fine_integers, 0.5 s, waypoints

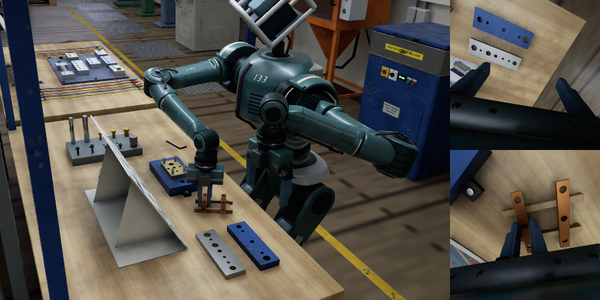R 303 76 25, 1 -1 -100, -89 45 -1, 16. L 287 401 239, 0 0 -100, -18 98 0, 110. Base. Camera 821 1221 809, -41 -80 -43, -90 44 4
30330,7600,2540,-16421,26755,-210,1584,28663,40086,23907,2813,-31265,34,11000,0,0,0

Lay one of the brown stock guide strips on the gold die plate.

30527,6660,4713,-14748,27724,-217,0,28664,40086,23909,2812,-31265,34,11000,9,9,-2
